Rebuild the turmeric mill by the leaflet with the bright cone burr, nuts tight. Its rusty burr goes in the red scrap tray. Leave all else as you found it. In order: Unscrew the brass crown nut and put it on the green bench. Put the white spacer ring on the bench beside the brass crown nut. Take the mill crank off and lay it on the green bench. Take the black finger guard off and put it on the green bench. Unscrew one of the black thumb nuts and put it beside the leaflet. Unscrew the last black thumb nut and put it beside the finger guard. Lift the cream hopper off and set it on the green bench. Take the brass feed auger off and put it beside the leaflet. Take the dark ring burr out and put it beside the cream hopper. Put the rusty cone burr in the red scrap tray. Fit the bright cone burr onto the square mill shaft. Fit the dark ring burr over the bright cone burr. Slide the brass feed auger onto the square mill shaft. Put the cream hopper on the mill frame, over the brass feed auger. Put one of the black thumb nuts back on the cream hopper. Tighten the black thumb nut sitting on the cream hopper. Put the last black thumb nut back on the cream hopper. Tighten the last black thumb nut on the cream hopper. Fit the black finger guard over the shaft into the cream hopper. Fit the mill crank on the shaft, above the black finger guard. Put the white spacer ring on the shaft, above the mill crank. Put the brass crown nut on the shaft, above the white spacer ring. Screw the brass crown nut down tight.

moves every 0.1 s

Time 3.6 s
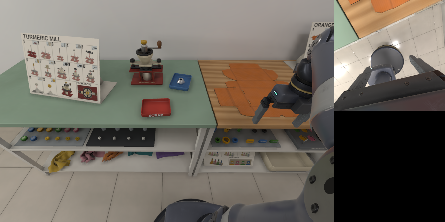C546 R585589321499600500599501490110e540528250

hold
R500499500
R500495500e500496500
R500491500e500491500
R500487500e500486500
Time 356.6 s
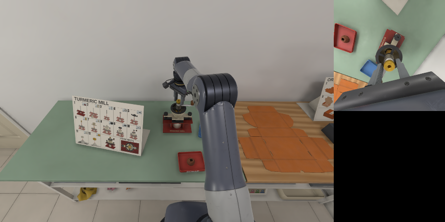C546 R517641402499600500424499565038e531560322

R501499499500442499500
R501499499501446499477
R501499498501466500500
hold
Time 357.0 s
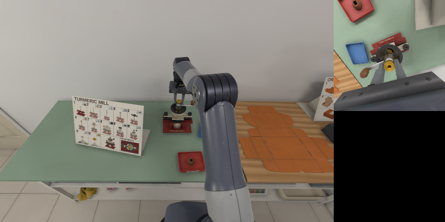C546 R517641402500600501400500508029e531560322

hold
R501498499500504500500
R501498499500525500500
R501499499500547501500
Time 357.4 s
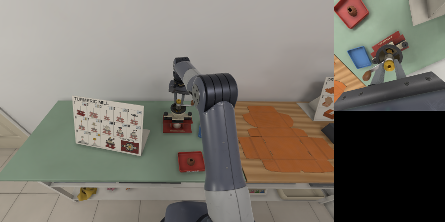C546 R517641402500600501406500533028e531560322

R501499499500556501500
R501499499500559501500
R501499499500559501500
R501499499501558501500
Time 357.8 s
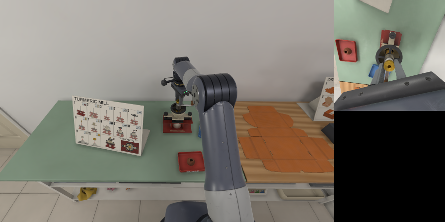C546 R517641402500600500455500589028e531560322

R501499499501559501500
R501499499501559502500
R501499499501559501500
R501499499501558501500
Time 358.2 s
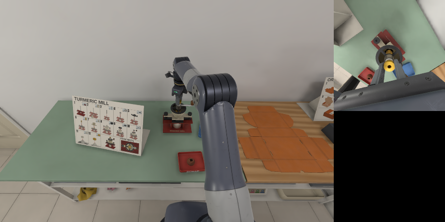C546 R517641402500600500552500586028e531560322

R501499499501558501500
R501499499501559501500
R501499499501558501500
R501499498500559501500
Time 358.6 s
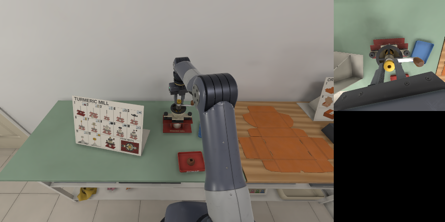C546 R517641402500600501599500513028e531560322

R501499498500558501500
R501499498500558501500
R501499498500558501500
R501499499501559501500
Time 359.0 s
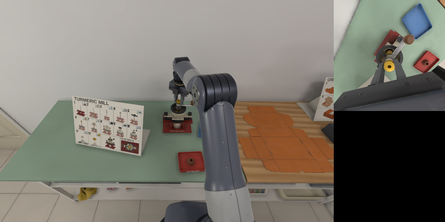C546 R517641402500600500572500431028e531560322

R501499499501558501500
R501499499501558502500
R501499499501558502500
R501499499501558501500
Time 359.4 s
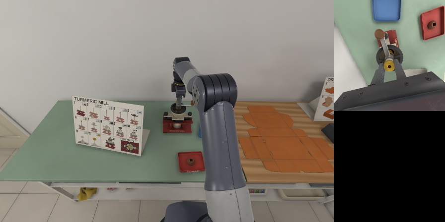C546 R517641402500600500493500400028e531560322

R501499499501559501500
R501499499501559501500
R501499499501558501500
R501499499501554500500
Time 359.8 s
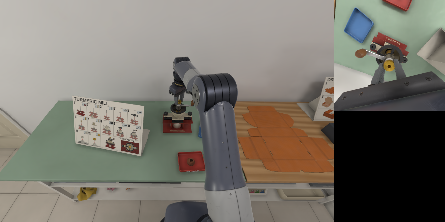C546 R517641402500600500418500443028e531560322

R501499499500534500500
hold
R501499499501502500500
hold
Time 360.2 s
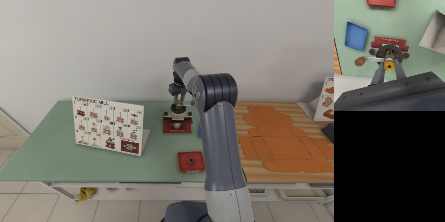C546 R517641402500600501408500460028e531560322

hold
R501499499500500500510
hold
hold
hold
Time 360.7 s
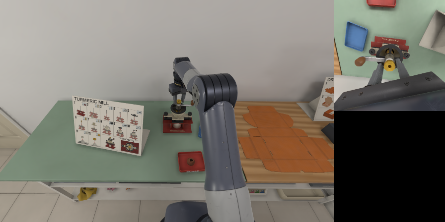C546 R517642403500600500408500460038e531560322

R501498498500496500500
R501498498500475500500
R501499499500453500500
R501499499501443500500
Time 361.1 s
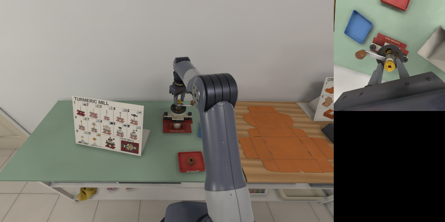C546 R518641402500600500429500429038e531560322

R501499499501442499500
R500499498500442499500
R500499499500441499500
R501499499500442500500
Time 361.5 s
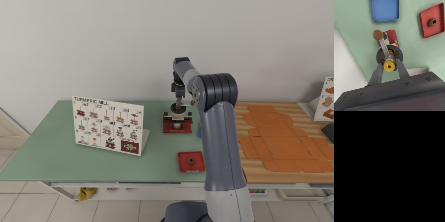C546 R517641402500600501510501401038e531560322

R501499499500442500500
R501499499500442499500
R501499499500442499500
R500499498500442499500
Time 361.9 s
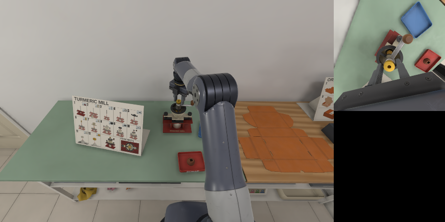C546 R518641403500600501577501436038e531560322

R501499498500441499500
R501499499500442499500
R501499499500442500500
R501499499500441500500
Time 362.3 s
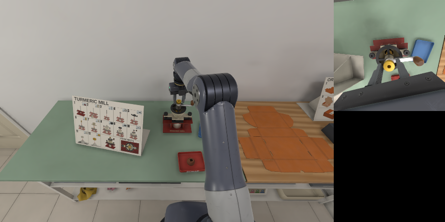C546 R518641402500600501598500520038e531560322

R501499499500442499500
R500499499500442499500
R500499498500443499500
R501499498500442499500
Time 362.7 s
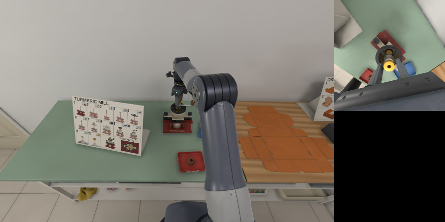C546 R517641402500600501536500593038e531560322

R501499499500441499500
R501499499500442500500
R501499499500442500500
R501499499500441499500
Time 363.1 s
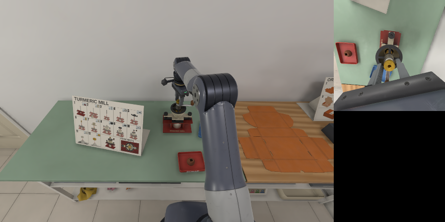C546 R518641403499600500450499587038e531560322

R500499498500442499500
R500499498500441500500
R501499499500446500477
R501499499501466500500
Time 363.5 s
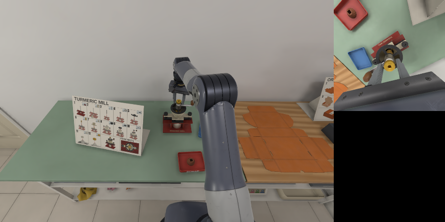C546 R517641402500600500402500518035e531560322

R501499499501488500500
R501498498500498500500
R501498498500505500500
R501498498500525500500
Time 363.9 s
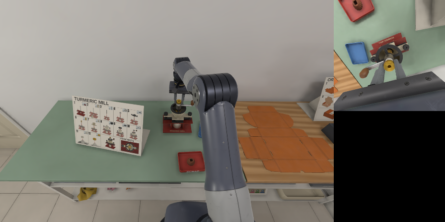C546 R517641402499600501401499510028e531560322

R501498498500547500500
R501498498500557501500
R501498498500558501500
R501498498500558501500
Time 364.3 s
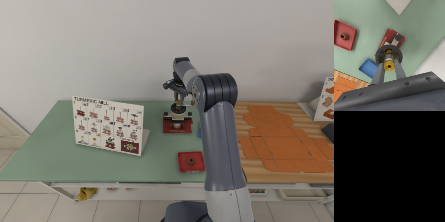C546 R517642402500600501436500577028e531560322

R501498498500560501500
R501498499501560501500
R501498499501559501500
R501498499501559501500
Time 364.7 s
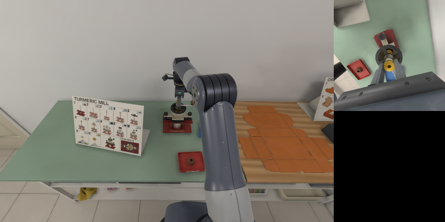C546 R517642402500600500521500598028e531560322

R501498499501558501500
R501498499501558501500
R501498499501559501500
R501498499501558501500
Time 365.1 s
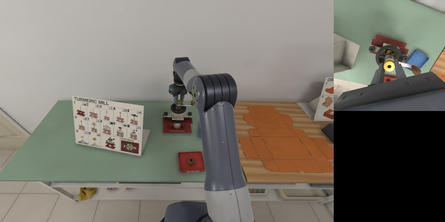C546 R517642402500600500589500545028e531560322

R501498499501559501500
R501498499501558501500
R501499499501558501500
R501499499501558501500
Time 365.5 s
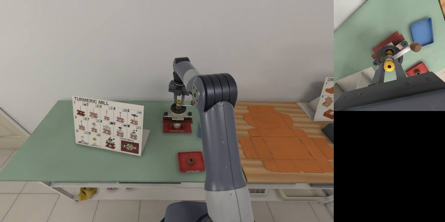C546 R517642402500600501591500458028e531560322

R501499499500558501500
R501498499501559501500
R501498499501558501500
R501498499501559501500
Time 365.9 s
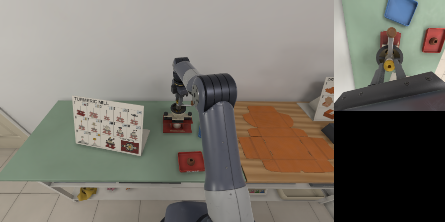C546 R517642402500600500537500407028e531560322

R501498499501559501500
R501498499501558501500
R501498499501560501500
R501498499501559501500
